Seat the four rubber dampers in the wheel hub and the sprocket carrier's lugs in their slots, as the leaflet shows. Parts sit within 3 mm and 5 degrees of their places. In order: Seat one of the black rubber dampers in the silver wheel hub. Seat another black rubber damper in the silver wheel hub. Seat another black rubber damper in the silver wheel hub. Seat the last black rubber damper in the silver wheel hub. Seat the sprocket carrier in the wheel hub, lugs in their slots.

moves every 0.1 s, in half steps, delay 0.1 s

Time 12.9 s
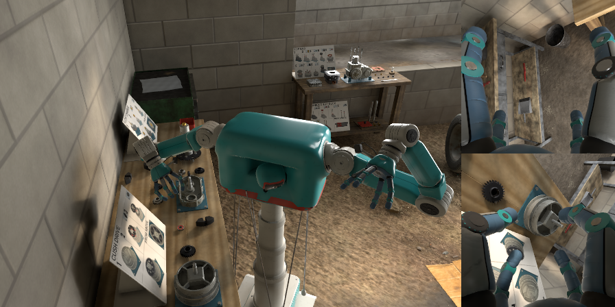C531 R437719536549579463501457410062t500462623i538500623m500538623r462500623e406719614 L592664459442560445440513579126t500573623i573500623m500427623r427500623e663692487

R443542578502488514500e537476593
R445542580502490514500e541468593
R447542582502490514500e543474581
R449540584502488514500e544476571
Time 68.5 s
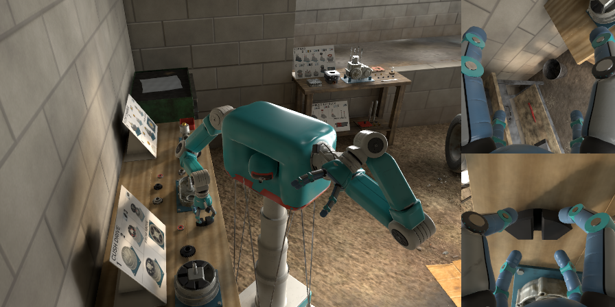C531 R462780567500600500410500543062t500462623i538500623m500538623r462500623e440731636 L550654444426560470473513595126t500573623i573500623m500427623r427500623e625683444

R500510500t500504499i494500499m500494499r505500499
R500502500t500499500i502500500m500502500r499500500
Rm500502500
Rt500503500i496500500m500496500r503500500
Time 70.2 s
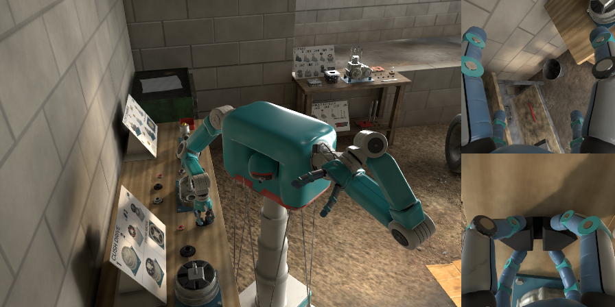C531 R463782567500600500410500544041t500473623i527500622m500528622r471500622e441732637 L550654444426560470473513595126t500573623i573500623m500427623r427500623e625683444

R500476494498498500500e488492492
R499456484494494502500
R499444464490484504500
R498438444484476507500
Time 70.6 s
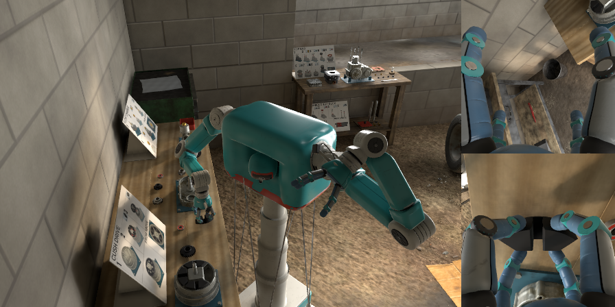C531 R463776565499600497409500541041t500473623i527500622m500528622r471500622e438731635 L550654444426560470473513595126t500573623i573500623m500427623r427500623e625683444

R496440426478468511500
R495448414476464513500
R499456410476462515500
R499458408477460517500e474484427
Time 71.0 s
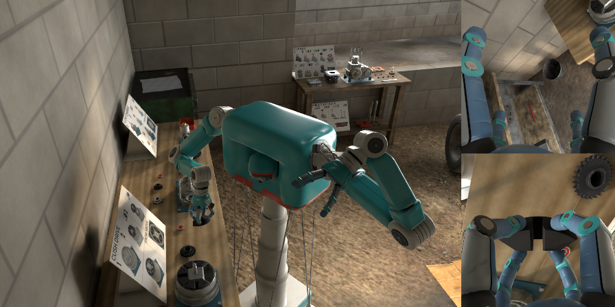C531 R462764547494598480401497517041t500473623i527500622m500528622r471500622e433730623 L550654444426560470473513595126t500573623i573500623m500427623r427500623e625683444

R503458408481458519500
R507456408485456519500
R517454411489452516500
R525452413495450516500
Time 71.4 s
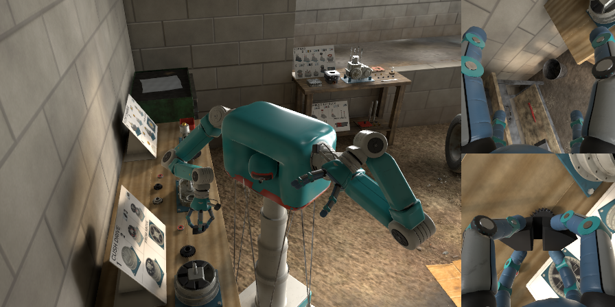C531 R463755527490593464402483485041t500473623i527500622m500528622r471500622e428726605 L550654444426560470473513595126t500573623i573500623m500427623r427500623e625683444

R529454413497452516500
R531456411498456514500e499456404
R533460409502460510500
R529462407508462508500
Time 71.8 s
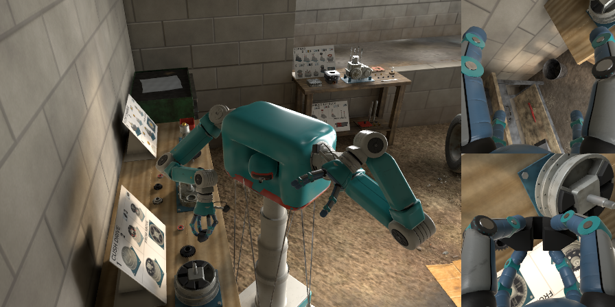C531 R470746507493591460416472453041t500473623i527500622m500528622r471500622e427718584 L550654444426560470473513595126t500573623i573500623m500427623r427500623e625683444

R521468407522466505500
R513476408534468503500
R507492418538472501500
R502508430538478499500
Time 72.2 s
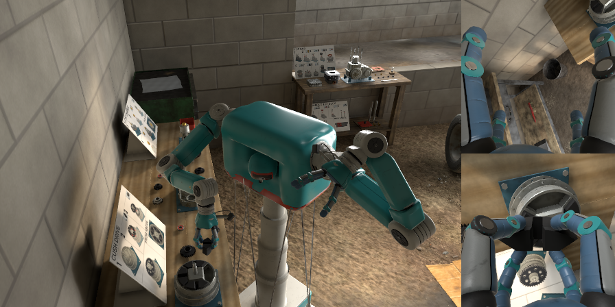C531 R474741487498597478433482428041t500473623i527500622m500528622r471500622e433705561 L550654444426560470473513595126t500573623i573500623m500427623r427500623e625683444

R500532450532484497500
R499554468520488497500t500508497i489501497m501489497r511501497
R497560484510494500500
R498550494504498500500
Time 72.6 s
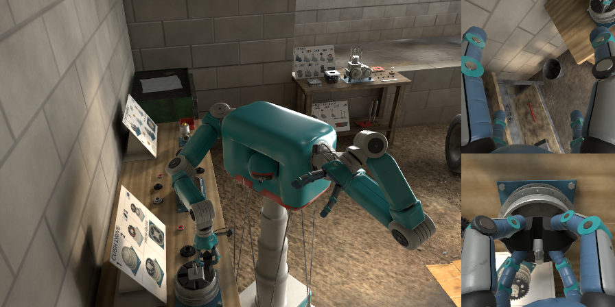C531 R474752477500600499442500418041t500473623i527500622m500528623r471500622e448700546 L550654444426560470473513595126t500573623i573500623m500427623r427500623e625683444

R500530498
hold
hold
R500498502
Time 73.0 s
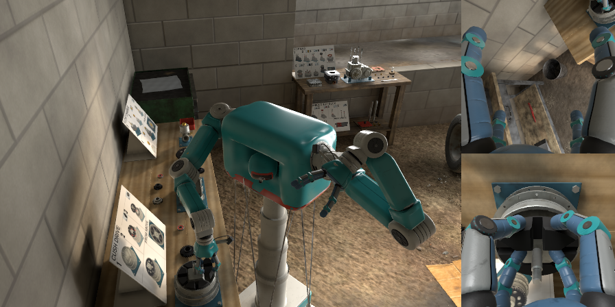C531 R474756477501600500442500418041t500473623i527500623m500528623r471500623e449701546 L550654444426560470473513595126t500573623i573500623m500427623r427500623e625683444

R500506502500500502500i489501496m501489496r511501496
R498514502i489501496m501489496r511501496
R500514502i489501496m501489496r511501496
R500512502i489501497m501489497r511501497
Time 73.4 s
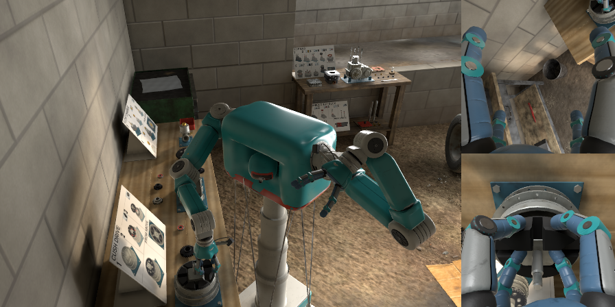C531 R474758477500600500442499418041t500473623i527500623m500528623r472500622e450702546 L550654444426560470473513595126t500573623i573500623m500427623r427500623e625683444

R500508502i489501497m501489497r510501497
R500506500i489501497m501489497r510501497
R502506500i489501496m502489496r511501496
R500504502i489501496m502489496r511501497
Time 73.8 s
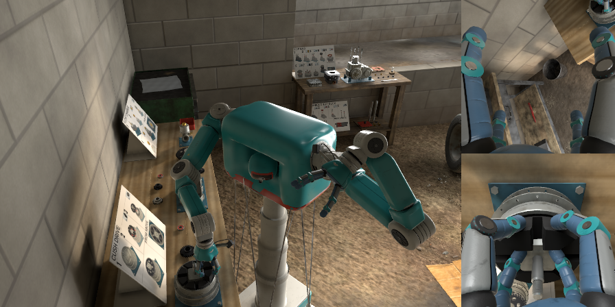C531 R474760477500600500442500418041t500473623i527500623m500528623r471500622e450703546 L550654444426560470473513595126t500573623i573500623m500427623r427500623e625683444

R500500502i489501496m502489496r511501497
Ri489501496m502489496r511501497
Ri489501496m502489496r511501496
Ri489501496m502489496r511501496
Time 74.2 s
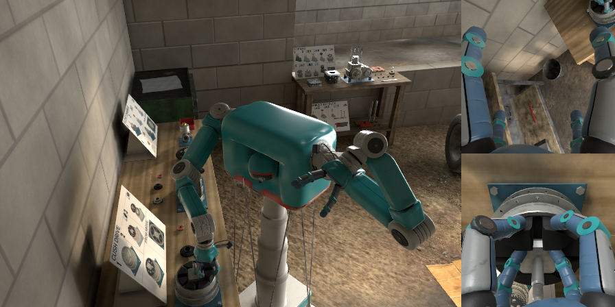C531 R474761477500600500442500418041t500473623i527500623m500528623r471500623e450703546 L550654444426560470473513595126t500573623i573500623m500427623r427500623e625683444

Rt500506497i492501497m501492497r508501497
Rt500502499i497500499m500497499r503500499
Rt500499500i501500500m500501500r499500500
Rt500498500i502500500m500502500r498500500
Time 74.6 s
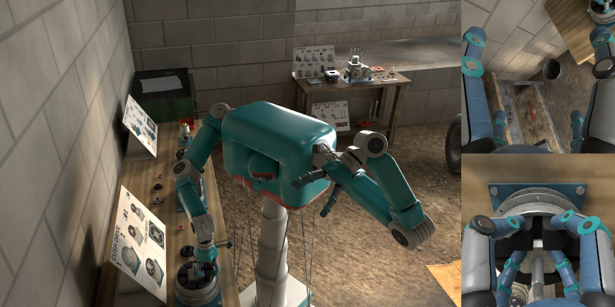C531 R474761477500600500442500418043t500472622i528500623m500529623r471500622e450703546 L550654444426560470473513595126t500573623i573500623m500427623r427500623e625683444

Rt500497500i503500500m500503500r497500500
hold
Rm500502500r498500500
Rt500499500i502500500
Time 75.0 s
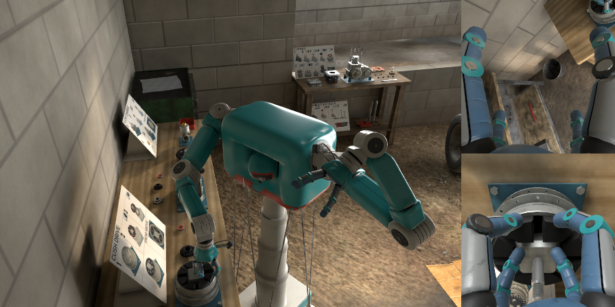C531 R474761477500600500442500418049t500469623i531500623m500531623r468500623e450703546 L550654444426560470473513595126t500573623i573500623m500427623r427500623e625683444

Rt500499500
R502488500502500500500t500498500m500501500
R508480502
R520484503
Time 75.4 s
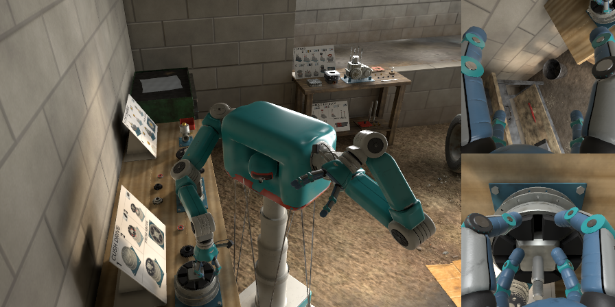C531 R474760477500600500442500418051t500467623i533500623m500532623r467500623e451703546 L550654444426560470473513595126t500573623i573500623m500427623r427500623e625683444

R528494505
R522508505
R510516504
R504516502
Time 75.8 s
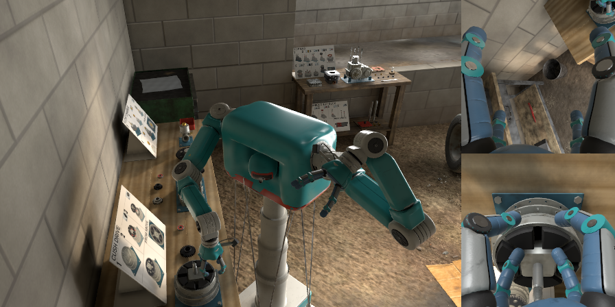C531 R479760478500600500442500418052t500467623i533500623m500533623r467500623e452703546 L550654444426560470473513595126t500573623i573500623m500427623r427500623e625683444

R502512500
R500506500
Rt500500501m500501501r500500501
hold
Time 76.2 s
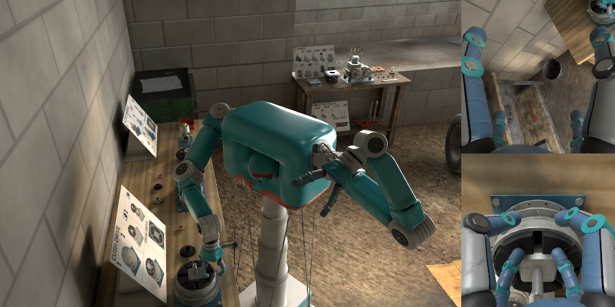C531 R479762478499600500442500418052t500467623i533500623m500532622r467500622e453704546 L550654444426560470473513595126t500573623i573500623m500427623r427500623e625683444

hold
R500482504
R498456506t500496500i504500500m500506501r495500501e478480503
R491428516496500500500t500494499i507500500m500507500r493500500
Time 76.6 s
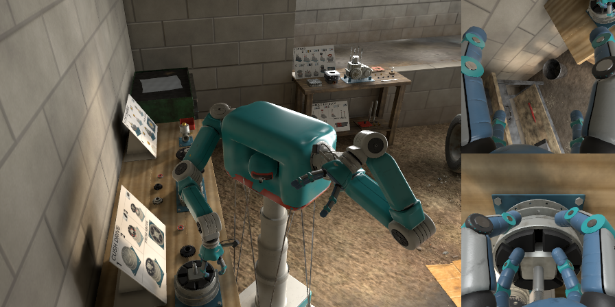C531 R479759478500600500442500418053t500467624i533500623m500533623r467500623e452704546 L550654444426560470473513595126t500573623i573500623m500427623r427500623e625683444

R483416533492500502500t500495500i506500500r494500500
R470424555486502504500t500497500m500503500
R458442575482502507500
R449468590480502509500
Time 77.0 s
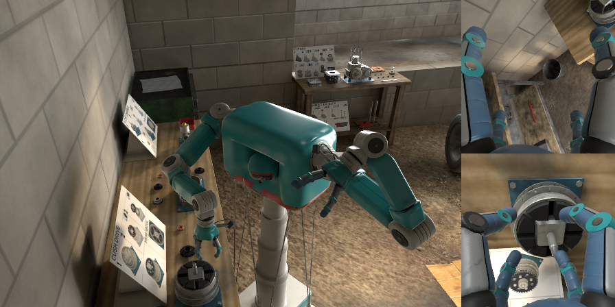C531 R472742489496599490442490419065t500461623i539500623m500539623r461500623e435701556 L550654444426560470473513595126t500573623i573500623m500427623r427500623e625683444

R447488596480502509500
R447502596482502509500
R447508594484502509500
R443508592488502508500
